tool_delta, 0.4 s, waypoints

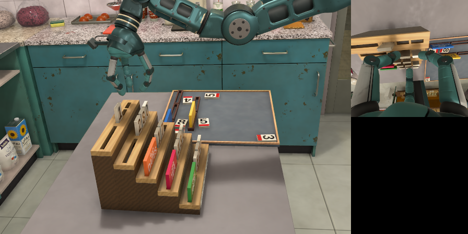R -145 400 969, 2 100 0, 69 -1 72, 46, tips 0 -32 153, 27 16 153, -27 16 152. Base. Camera 644, -3 46 89, 100 6 0

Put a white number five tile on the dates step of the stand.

R550636554501500532499t500500500i500500500m500500500 B500500500
